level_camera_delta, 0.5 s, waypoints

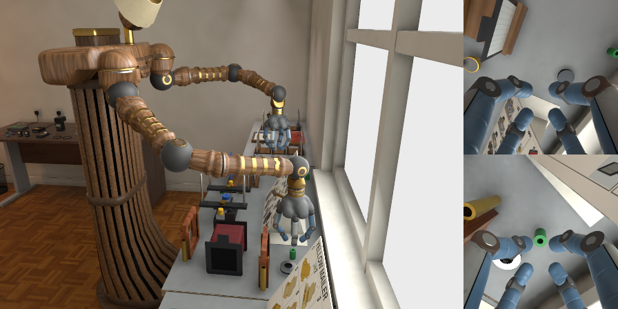R 217 742 1120, 0 100 0, 99 0 -15, 39, tips 0 -29 179, 29 0 179, 0 30 179, -30 0 179. L 226 597 1754, 0 100 0, 46 1 89, 38, tips 0 29 179, 29 0 179, 0 -29 179, -29 0 179. Base. Camera 835, -1 34 94, 100 2 0

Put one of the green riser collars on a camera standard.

R499553499500500500499t500500500i500500500m500500499r500500500 L500500500500500500501t500500500i500500500m500500500r500500500 B500500500
